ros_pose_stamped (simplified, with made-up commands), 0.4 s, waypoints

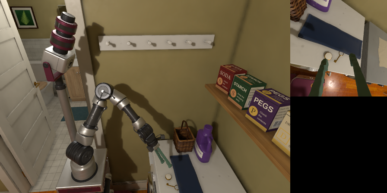R 565 -50 157, 49 -27 -83, 40 -78 49, 66. Camera 371 -710 1048, 8 86 -51, 100 -9 0
pose: {position: {x: 0.5654, y: -0.0502, z: 0.1570}, orientation: {x: 0.920, y: 0.261, z: 0.208, w: 0.205}}
gripper: {position: 0.0660}

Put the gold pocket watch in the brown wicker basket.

pose: {position: {x: 0.5777, y: -0.0512, z: 0.0912}, orientation: {x: 0.970, y: 0.079, z: 0.219, w: 0.070}}
